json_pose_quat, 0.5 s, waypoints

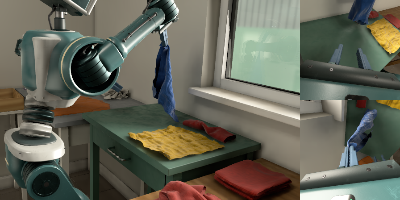R 537 69 1203, 40 20 -89, -83 -34 -45, 2. L 399 243 966, 64 -56 -53, -66 -75 -1, 40. Base. Camera -340 -1106 1291, 55 80 -24, 83 -56 4
{"right": {"position": [0.537, 0.069, 1.203], "rotation": [0.199, -0.811, 0.537, -0.115], "gripper": 0.002}, "left": {"position": [0.399, 0.243, 0.966], "rotation": [0.168, 0.818, -0.312, 0.454], "gripper": 0.040}, "base": [0.000, 0.000, 0.000]}

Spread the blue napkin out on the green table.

{"right": {"position": [0.542, 0.069, 1.205], "rotation": [0.223, -0.734, 0.634, -0.097], "gripper": 0.000}, "left": {"position": [0.398, 0.229, 0.969], "rotation": [0.170, 0.810, -0.289, 0.481]}}
